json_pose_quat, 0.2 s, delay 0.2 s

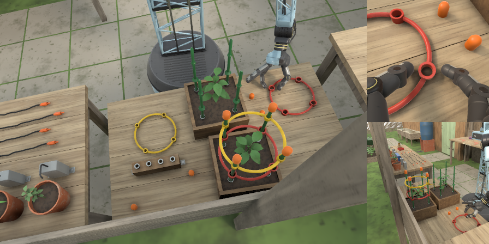R 555 454 28, 68 -22 -69, -30 -95 1, 47, tips 0 -36 176, 30 125 157, 0 34 178, -30 124 157. Base. Camera 1237 57 1158, -43 -6 -90, 8 99 -11
{"arm": {"position": [0.555, 0.454, 0.028], "rotation": [0.063, 0.910, -0.141, 0.386], "gripper": 0.047, "thumb": [0.000, -0.036, 0.176], "index": [0.030, 0.125, 0.157], "middle": [0.000, 0.034, 0.178], "ring": [-0.030, 0.124, 0.157]}, "base": [0.000, 0.000, 0.000]}

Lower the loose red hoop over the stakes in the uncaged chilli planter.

{"arm": {"position": [0.554, 0.456, 0.026], "gripper": 0.046, "index": [0.030, 0.124, 0.157], "middle": [0.000, 0.033, 0.178], "ring": [-0.030, 0.125, 0.156]}}
